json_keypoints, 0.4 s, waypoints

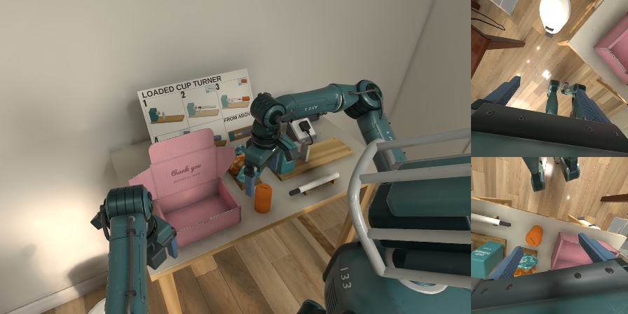R 405 -105 189, 0 0 -100, 0 100 0, 110. L 450 250 173, 0 0 -100, 0 -100 0, 110. Base. Camera 123 421 756, 44 -63 -64, -82 -58 0
{"right": {"points": [404.9, -105.2, 308.6, 404.5, -170.2, 188.6, 404.6, -40.2, 188.6]}, "left": {"points": [449.9, 250.1, 292.6, 449.7, 185.0, 172.7, 449.7, 315.0, 172.5]}, "base": [0.0, 0.0, 0.000]}

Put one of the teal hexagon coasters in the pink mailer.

{"right": {"points": [402.9, -105.6, 309.4, 402.9, -170.5, 189.4, 402.9, -40.5, 189.5]}, "left": {"points": [448.0, 249.6, 293.7, 448.1, 184.6, 173.8, 448.1, 314.6, 173.7]}, "base": [18.4, 7.2, 0.007]}
